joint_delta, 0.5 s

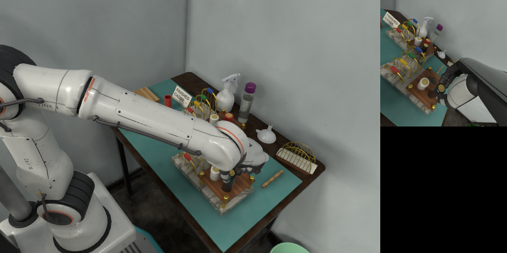R joints 43 -8 122 26 56 -88, 475 -217 170, 2 1 -100, 99 13 2, 28, tips 21 42 176, 34 93 178, 9 89 177, -14 61 80, -31 59 73. Torso joints 362. Base. Camera 44 -465 808, 51 52 -69, 75 -66 5

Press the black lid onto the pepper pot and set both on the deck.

R500512519528472479485t501513497i499493498m500494498r500500500l501500501 B500500500
